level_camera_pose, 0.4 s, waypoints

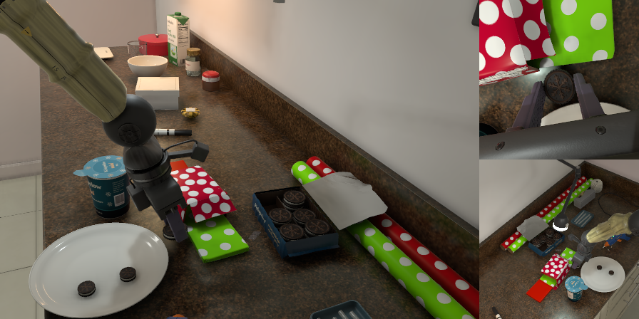R -94 460 578, 24 96 14, 51 0 -86, 38. Camera 496, 2 48 88, 100 -4 0
R476615394524596514551500414038

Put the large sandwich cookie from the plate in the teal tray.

R477615394524596514551500414038
